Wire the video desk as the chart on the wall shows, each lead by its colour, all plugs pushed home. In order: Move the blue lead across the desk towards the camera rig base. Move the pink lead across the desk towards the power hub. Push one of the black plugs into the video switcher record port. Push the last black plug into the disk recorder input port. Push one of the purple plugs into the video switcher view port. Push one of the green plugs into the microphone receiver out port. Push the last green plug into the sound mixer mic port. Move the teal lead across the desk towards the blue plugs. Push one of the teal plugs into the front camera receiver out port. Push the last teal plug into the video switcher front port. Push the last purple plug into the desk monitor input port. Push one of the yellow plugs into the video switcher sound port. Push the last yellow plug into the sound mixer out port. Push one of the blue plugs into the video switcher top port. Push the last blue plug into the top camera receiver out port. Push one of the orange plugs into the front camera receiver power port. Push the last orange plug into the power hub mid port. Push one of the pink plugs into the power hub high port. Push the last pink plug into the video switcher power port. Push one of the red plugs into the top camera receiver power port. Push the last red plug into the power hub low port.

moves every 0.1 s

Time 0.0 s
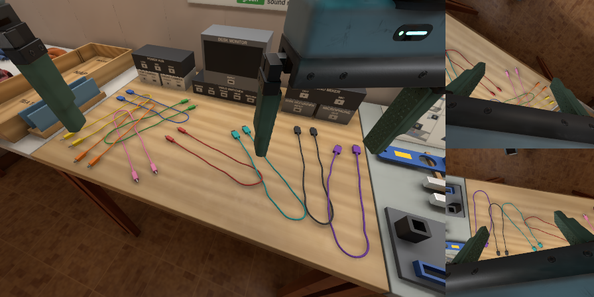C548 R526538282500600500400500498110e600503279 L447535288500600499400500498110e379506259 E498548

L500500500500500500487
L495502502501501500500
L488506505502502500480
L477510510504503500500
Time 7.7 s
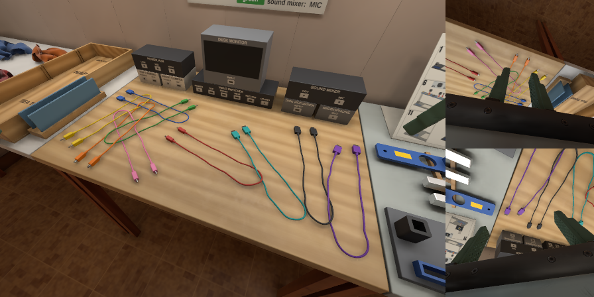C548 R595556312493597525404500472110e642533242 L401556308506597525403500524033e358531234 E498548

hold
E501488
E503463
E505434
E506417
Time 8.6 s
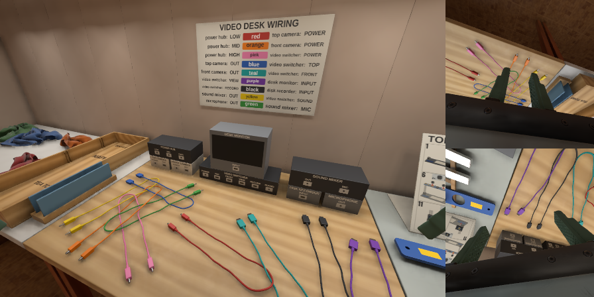C525 R598565307493597525403500474110e642542235 L404565308507597525404500527033e358541235 E500525

hold
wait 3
E500501
E500516
E500545
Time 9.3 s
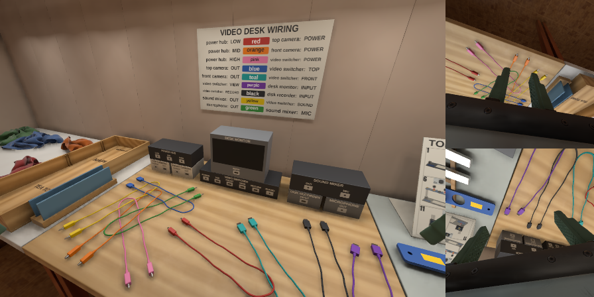C525 R598565307493597525403500475110e642542235 L404565308507597525404500527033e358541235 E500525

E500576
E500594
E500593
E500570
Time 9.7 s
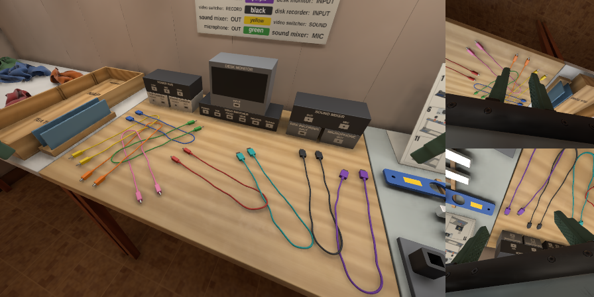C546 R598557309493597525403500475110e642534237 L404557311507597525404500527033e358532238 E500545

hold
hold
hold
hold
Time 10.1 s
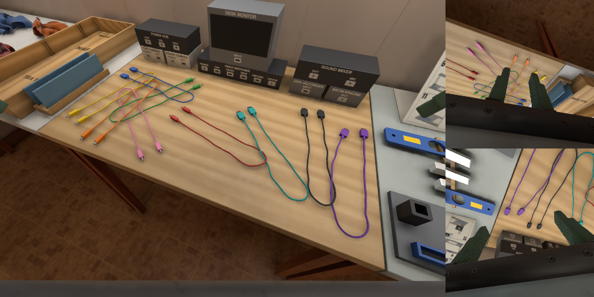C553 R598554311493597525403500475110e642531239 L404554313507597525404500527033e358529240 E500553

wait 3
B500501500
B501503499
B503506497
B505509495
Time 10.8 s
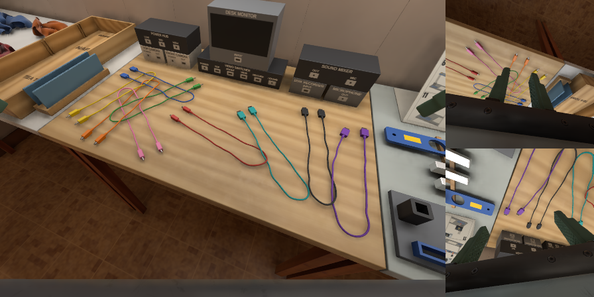C553 R598554311493596525403500475110e642531239 L404554313507597525404500527033e358529240 E500553

B506512493
B507515492
R500500500 B508518490
B509521489
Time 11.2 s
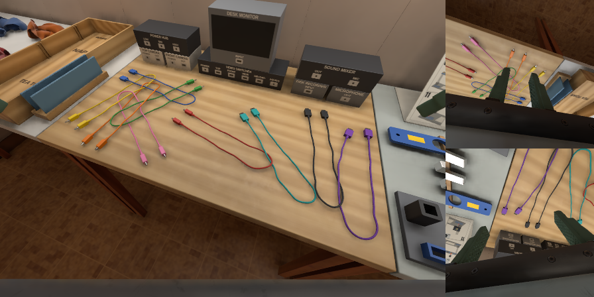C553 R598554311493596525403500475110e642531239 L404554313507597525404500527033e358529240 E500553

B511523488
B512525487
B513528485
B514530484
